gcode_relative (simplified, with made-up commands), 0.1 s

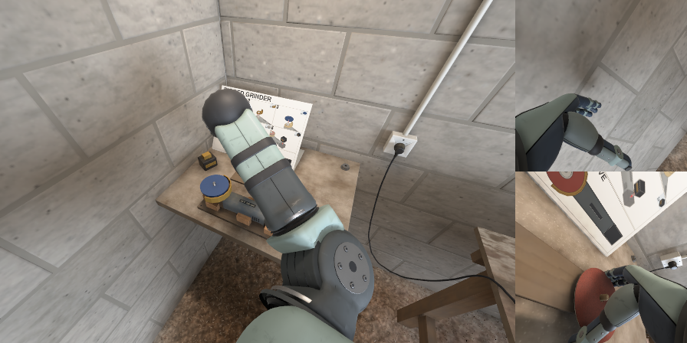R 305 -554 15, -16 8 -98, -28 -96 -3, 81, tips 13 -19 99, 18 96 101, 4 90 105, -10 93 101. L 518 132 254, 5 4 -100, -100 -2 -5, 81, tips 13 11 103, 18 -89 104, 3 -90 105, -10 -90 102. Base. Head -58 45. Camera 98 -71 630, 38 -60 -70, -84 -54 0

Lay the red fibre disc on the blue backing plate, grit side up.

T1 M100 (thumb) -0.2 4.7 1.7
T1 M100 (index) 0.0 -4.4 2.0
T1 M100 (middle) 0.0 2.0 -0.1
T1 M100 (ring) 0.0 -1.8 0.0
